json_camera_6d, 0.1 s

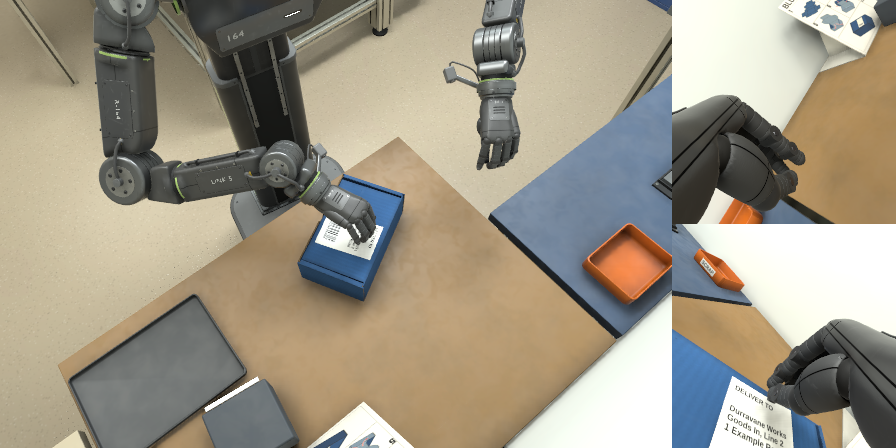R 58 9 935, 41 60 69, 76 19 -62, 0, tips 12 37 104, 18 45 106, 3 42 106, -10 43 103, -23 44 92. L 271 -112 909, 6 72 69, 3 -69 72, 0, tips 9 -31 101, 21 -43 106, 3 -41 106, -11 -42 102, -23 -44 92. Base. Camera 938, -6 -47 -88
{"right": {"position": [0.058, 0.009, 0.935], "rotation": [0.504, -0.777, 0.377, 0.762, 0.194, -0.619], "gripper": 0.000, "thumb": [0.012, 0.037, 0.104], "index": [0.018, 0.045, 0.106], "middle": [0.003, 0.042, 0.106], "ring": [-0.010, 0.043, 0.103], "little": [-0.023, 0.044, 0.092]}, "left": {"position": [0.271, -0.112, 0.909], "rotation": [-0.998, 0.020, 0.061, 0.030, -0.692, 0.721], "gripper": 0.000, "thumb": [0.009, -0.031, 0.101], "index": [0.021, -0.043, 0.106], "middle": [0.003, -0.041, 0.106], "ring": [-0.011, -0.042, 0.102], "little": [-0.023, -0.044, 0.092]}, "base": [0.000, 0.000, 0.000]}

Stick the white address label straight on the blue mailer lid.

{"right": {"position": [0.057, 0.010, 0.936], "rotation": [0.504, -0.777, 0.377, 0.762, 0.194, -0.619], "gripper": 0.000, "thumb": [0.013, 0.041, 0.103], "index": [0.017, 0.042, 0.104], "middle": [0.004, 0.041, 0.104], "ring": [-0.010, 0.042, 0.103], "little": [-0.023, 0.044, 0.092]}, "left": {"position": [0.271, -0.112, 0.909], "rotation": [-0.998, 0.020, 0.061, 0.030, -0.692, 0.721], "gripper": 0.002, "thumb": [0.009, -0.028, 0.102], "index": [0.020, -0.045, 0.106], "middle": [0.003, -0.045, 0.106], "ring": [-0.011, -0.045, 0.102], "little": [-0.023, -0.047, 0.092]}, "base": [0.000, 0.000, 0.000]}
